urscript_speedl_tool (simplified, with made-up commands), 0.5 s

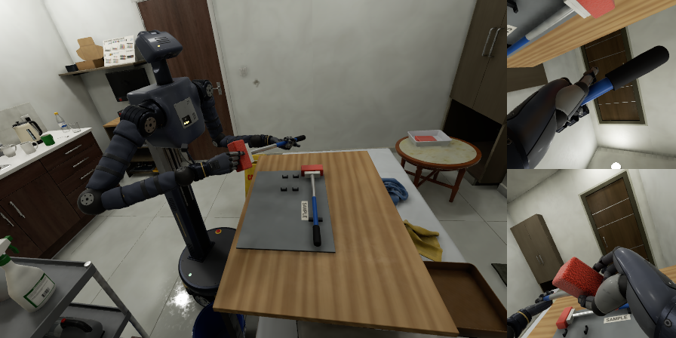R -123 424 825, 62 28 73, 76 -45 -47, 24, tips 16 19 124, 15 71 125, 6 45 63, -10 42 56, -22 41 51. L 153 490 1106, 80 -59 -7, -48 -71 52, 0, tips 64 -97 79, 22 -39 61, 6 -39 53, -12 -37 47, -28 -40 60. Base. Camera 1583, -7 51 86, 99 14 0

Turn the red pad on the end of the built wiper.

right: speedl(in_tool([0.000, 0.000, 0.000, 0.00, 0.00, 0.00]), a=5)
right: rq_move(170)
right: set_thumb([-0.004, -0.076, 0.020])
right: set_index([-0.011, 0.076, 0.025])
right: set_middle([0.000, 0.000, 0.000])
right: set_ring([0.000, 0.000, 0.000])
right: set_little([0.000, 0.000, 0.000])
left: speedl(in_tool([0.000, 0.000, 0.000, 0.00, 0.00, 0.00]), a=5)
left: rq_move(255)
left: set_thumb([0.000, 0.000, 0.000])
left: set_index([0.000, 0.000, 0.000])
left: set_middle([0.000, 0.000, 0.000])
left: set_ring([0.000, 0.000, 0.000])
left: set_little([0.000, 0.000, 0.000])
set_base([0.000, 0.000, 0.000])
